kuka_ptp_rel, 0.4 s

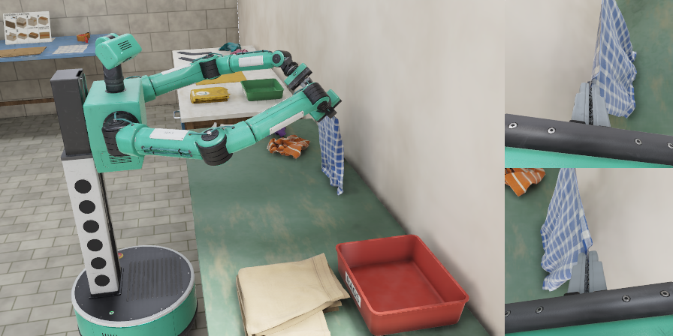R joints 96 40 -73 54 -64 65 -95, 846 -294 343, 51 66 -56, 74 0 67, 3. L joints 102 13 -87 54 110 -46 -70, 846 -50 345, 49 -68 -55, -74 1 -67, 2. Torso joints 547. Base. Camera 289 -1908 968, 14 88 -45, 99 -17 -3

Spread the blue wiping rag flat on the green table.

R: PTP_REL {A1 -5.48, A2 9.41, A3 -0.64, A4 17.14, A5 -1.49, A6 -7.08, A7 5.13}
R: GRIP(0.1)
L: PTP_REL {A1 0.10, A2 6.92, A3 -6.92, A4 17.07, A5 -6.42, A6 8.82, A7 12.28}
L: GRIP(1.2)
SET_torso({t1 1.6})
